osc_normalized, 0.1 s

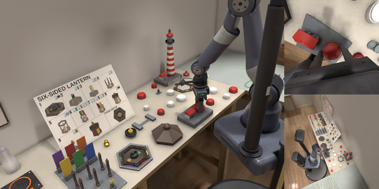R 295 167 51, -1 0 -100, 95 -32 0, 58. Base. Camera -595 733 772, 82 -25 -52, -34 -94 -8

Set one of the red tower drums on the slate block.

[-0.001, -0.001, -0.007, 0.000, 0.000, 0.000, 0.11, 0.000, 0.000, 0.000]
